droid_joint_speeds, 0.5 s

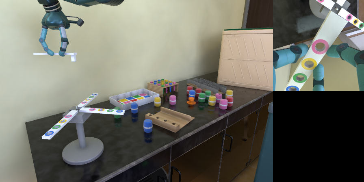R joints -34 69 39 -30 -100 -110, 594 308 410, -12 12 -98, -71 68 17, 31, tips 0 -27 153, 19 11 151, -20 11 151. Torso joints 756. Base. Camera -167 448 475, 79 -52 -32, -56 -83 -4

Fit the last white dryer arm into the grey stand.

[0.00, -0.01, 0.00, 0.00, 0.02, 0.01, 0.89, 0.000, 0.000, 0.000, -0.001, 0.000, -0.002, 0.000, 0.000, 0.000, -0.064, 0.000, 0.000, 0.000]
